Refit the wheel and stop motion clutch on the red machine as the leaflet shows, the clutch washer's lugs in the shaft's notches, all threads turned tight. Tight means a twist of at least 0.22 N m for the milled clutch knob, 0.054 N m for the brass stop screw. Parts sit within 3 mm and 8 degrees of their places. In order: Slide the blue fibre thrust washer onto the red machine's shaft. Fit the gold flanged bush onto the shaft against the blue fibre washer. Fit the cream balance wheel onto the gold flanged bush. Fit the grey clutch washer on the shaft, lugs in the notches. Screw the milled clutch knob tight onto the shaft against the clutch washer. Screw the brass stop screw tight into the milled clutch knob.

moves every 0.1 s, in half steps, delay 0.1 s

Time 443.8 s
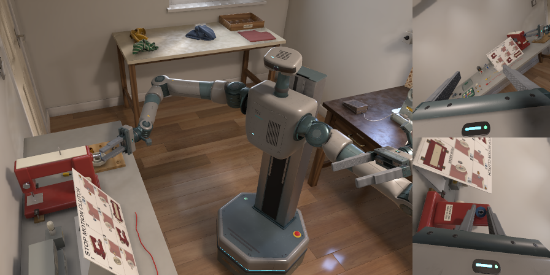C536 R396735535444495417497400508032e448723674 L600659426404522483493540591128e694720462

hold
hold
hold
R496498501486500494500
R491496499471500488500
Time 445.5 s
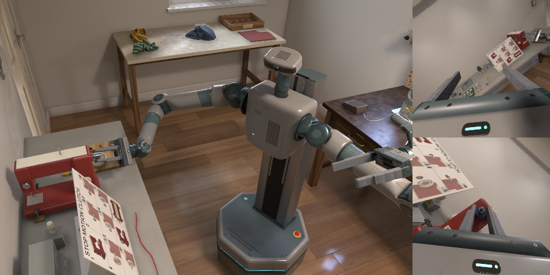C536 R389734533438460432474429565032e448745661 L600659426404522483493540591128e694720462

hold
hold
R501498502500500500514
hold
hold
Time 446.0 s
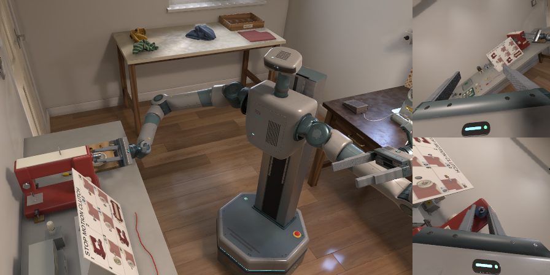C536 R389734533438460432474429565046e448745661 L600659426404522483493540591128e694720462

hold
hold
hold
R514506517
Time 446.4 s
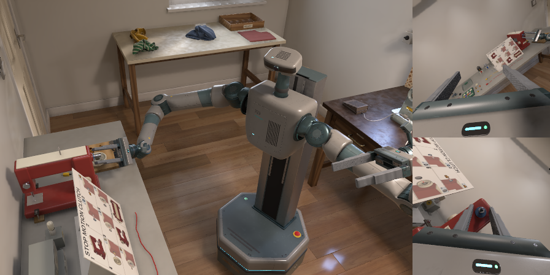C536 R389734533438460432474429565046e448745661 L600659426404522483493540591128e694720462

R527516533
R540528554501502497500
R543534570500504494500
R531536578500508481500
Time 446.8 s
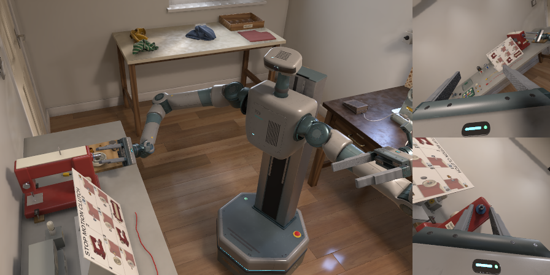C536 R393737538438461432474429565046e450745664 L600659426404522483493540591128e694720462

R511534580499512471500e514476558
R489530577498514461500e510466549
R474528571499516456500
R467526567500518454500
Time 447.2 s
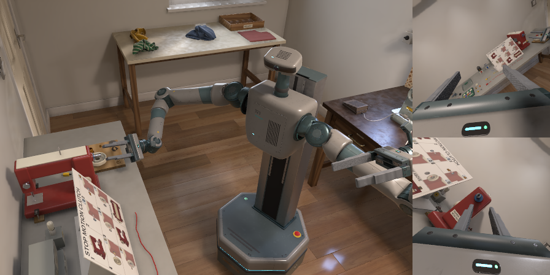C536 R395743550428471437467434568046e452742674 L600659426404522483493540591128e694720462

R464524566499518452500
R464522566499518452500
R466522565499518452495
R466522565499518452500
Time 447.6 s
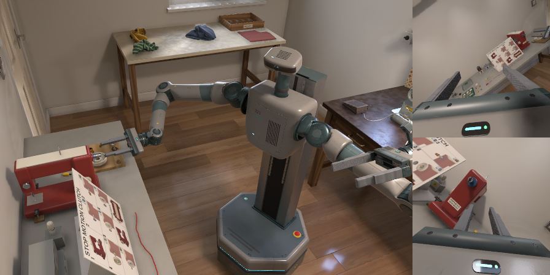C536 R389747560417491444458445572043e453736680 L600659426404522483493540591128e694720462

R468524565499518452500
R469524567499518452500
R469524567499518452500
R469524567499520452500
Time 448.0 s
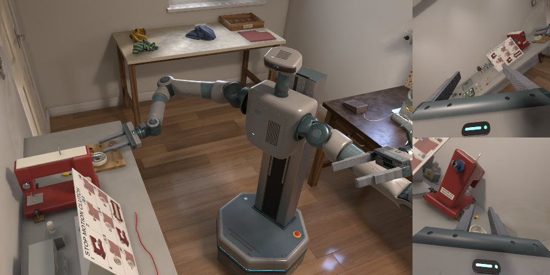C536 R384751571413513453452457577041e455730685 L600659426404522483493540591128e694720462

R471524566499520452500
R473524565499518452500
R475524565499518450500
R473522565499518450500
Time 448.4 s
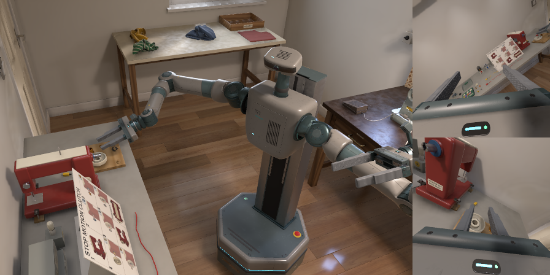C536 R379755581415535461451471582041e456725689 L600659426404522483493540591128e694720462

R475524565499518450500
R475522565499518452500
R476522564499518452500
R478522564499518452500
